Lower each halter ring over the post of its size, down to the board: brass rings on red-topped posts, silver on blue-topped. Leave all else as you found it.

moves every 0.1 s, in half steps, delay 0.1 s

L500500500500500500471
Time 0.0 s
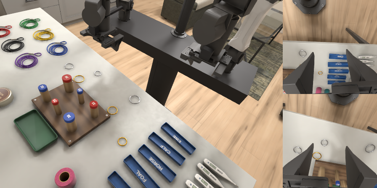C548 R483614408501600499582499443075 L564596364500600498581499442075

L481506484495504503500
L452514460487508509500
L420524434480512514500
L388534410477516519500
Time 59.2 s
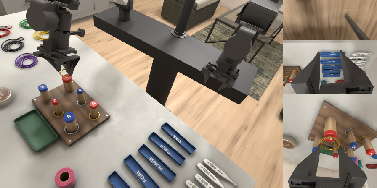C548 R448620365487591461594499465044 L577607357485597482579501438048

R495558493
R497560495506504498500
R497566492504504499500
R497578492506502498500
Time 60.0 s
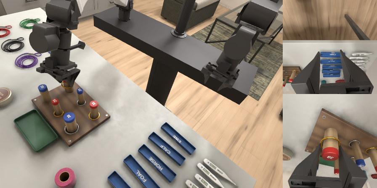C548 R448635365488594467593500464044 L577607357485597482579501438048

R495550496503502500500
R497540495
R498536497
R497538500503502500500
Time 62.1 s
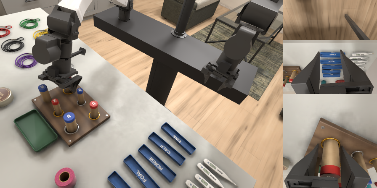C548 R447636367487594470593500462052 L577607357485597482579501438048

R465302492458514517500
R457342523455508517500
R449400563461506515500
R440460598468506513500
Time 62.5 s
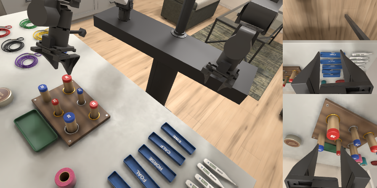C548 R444613369480587455591500459052 L577607357485597482579501438048

R437500615471508515500
R440528610468510517500
R448542597462512519500
R463554580462512519500
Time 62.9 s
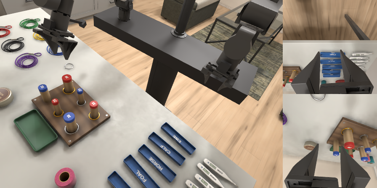C548 R438620392474584453588500452052 L577607357485597482579501438048

R472564564467510516500
R485572545480506509500
R495570528491502504500
R497546510495498503500
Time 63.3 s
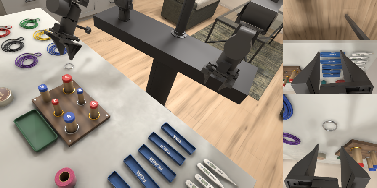C548 R437633405470582451585499447052 L577607357485597482579501438048

hold
hold
hold
hold
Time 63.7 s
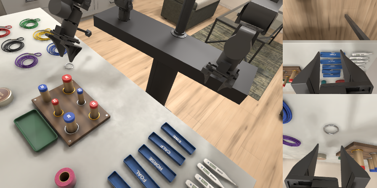C548 R436634403468580448585500447052 L577607357485597482579501438048

hold
R505534504502494499500
R506550501500492500500
R508564504
R511574509503492498500
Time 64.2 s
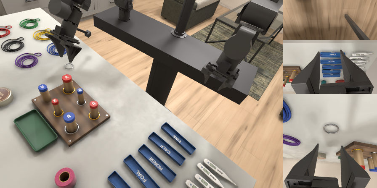C548 R436635403468579447585500448052 L577607357485597482579501438048

R511564512
R509550509503496498500
R505536504
R504530502
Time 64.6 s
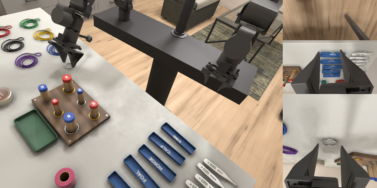C548 R438643404470581449586500449052 L577607357485597482579501438048

R506530505
R509532509
hold
R508528511503498498481
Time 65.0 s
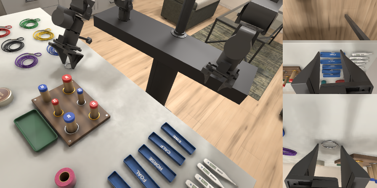C548 R437644404469580448586500449052 L577607357485597482579501438048

hold
hold
hold
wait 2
R508488504505500497490
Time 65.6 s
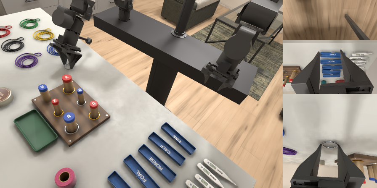C548 R437644403469579447586500449039 L577607357485597482579501438048

R504454495506504498500
R505438479511506495500
R504424461513506494500
R499402430
R496388410
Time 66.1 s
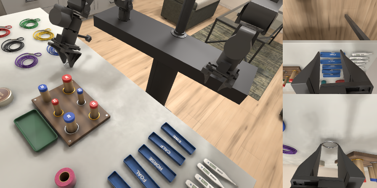C548 R437638399470582451586501449038 L577607357485597482579501438048

R495386406
R496396403506504498500
R497426397508504497500
R499466394512504496500
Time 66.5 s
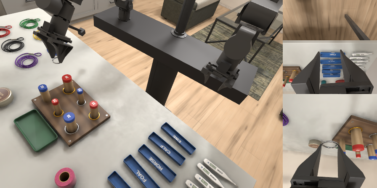C548 R433617380467577445586500449038 L577607357485597482579501438048

R503504393515502494500
R502528391515502494500
R500538400511502495500
R499540411506502498500
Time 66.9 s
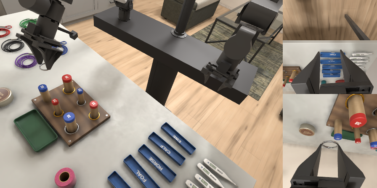C548 R432613361467576444586500450038 L577607357485597482579501438048

R494536429500502500500
R491530445495502503500
R493524466495502503500
R496520481
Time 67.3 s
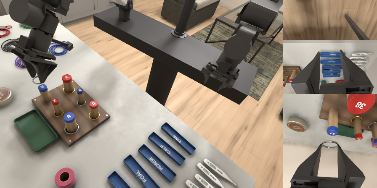C548 R431616352467575443587500450038 L577607357485597482579501438048

hold
hold
hold
hold
R507530493503494498500
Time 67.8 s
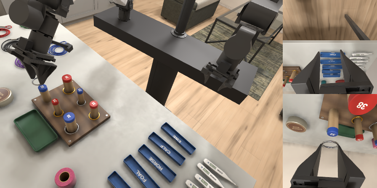C548 R430616352467575442586500450038 L577607357485597482579501438048

R515548497508486494500
R517560500510484493500
R518568502511486492500
R515566504511490492500
R511562505
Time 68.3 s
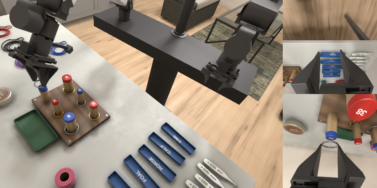C548 R432621352470577443588499453038 L577607357485597482579501438048

R508562497507498493500
R504568492503502493500
R503584490503504493500
R503598490504504492500
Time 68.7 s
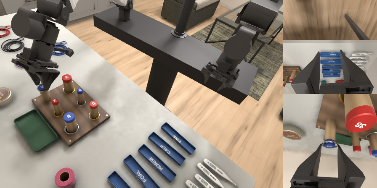C548 R432626352472578445589499454038 L577607357485597482579501438048

R503600490
R505596494505502494500
R507578495
R505558497
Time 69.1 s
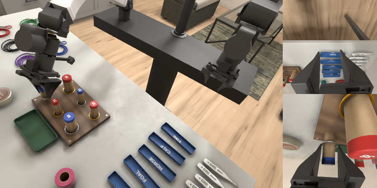C548 R432637352473581447588498453038 L577607357485597482579501438048

R504542495
R504538495500502497500
R506542498
R507546503
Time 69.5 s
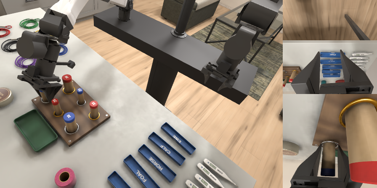C548 R432639351473580447588498453038 L577607357485597482579501438048

hold
hold
R507536503502500496500
R507538503
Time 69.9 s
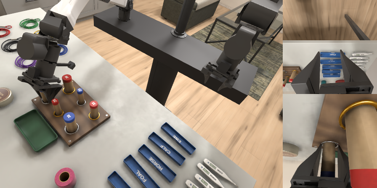C548 R432640351473580447588498452038 L577607357485597482579501438048

hold
hold
R507538503504500495510
R507538503504500495508
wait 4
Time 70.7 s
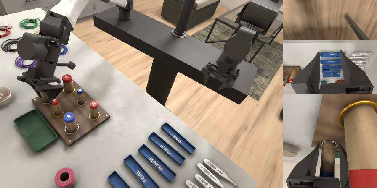C548 R432640351473580447588498452048 L577607357485597482579501438048

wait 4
R506490513503502500500
R504444519503504505500
R505404521500506507500
R506366523499508508500
